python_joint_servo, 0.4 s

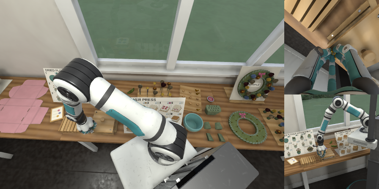R joints -38 48 107 0 25 168, 455 305 78, 0 0 -100, -65 -76 0, 11, tips 0 -11 146, 18 -5 146, 12 14 147, -5 10 148, -11 -2 148. Torso joints 807. Base. Camera 4 152 942, 49 -30 -82, -52 -86 0
arm.servo_j([-0.656, 0.840, 1.863, -0.003, 0.434, 2.935])
arm.gripper.move(0.011)
arm.move_thumb(0.000, -0.011, 0.146)
arm.move_index(0.018, -0.005, 0.146)
arm.move_middle(0.012, 0.014, 0.147)
arm.move_ring(-0.005, 0.010, 0.148)
arm.move_little(-0.011, -0.002, 0.148)
torso.move(0.807)
base.move(0.000, 0.000, 0.000)

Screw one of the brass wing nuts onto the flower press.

arm.servo_j([-0.655, 0.785, 1.885, -0.003, 0.470, 2.509])
arm.gripper.move(0.024)
arm.move_thumb(0.000, -0.019, 0.146)
arm.move_index(0.022, -0.007, 0.147)
arm.move_middle(0.014, 0.018, 0.146)
arm.move_ring(-0.010, 0.016, 0.147)
arm.move_little(-0.018, -0.005, 0.147)
